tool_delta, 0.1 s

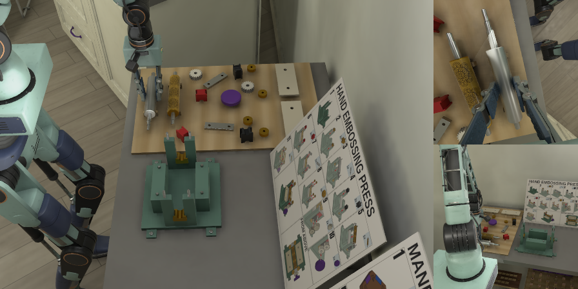R -222 1000 1062, 0 100 0, -100 0 -2, 31. Base. Camera 1046, -3 76 65, 100 3 0

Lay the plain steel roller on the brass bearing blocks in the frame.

R500500492500500500489 B500500500
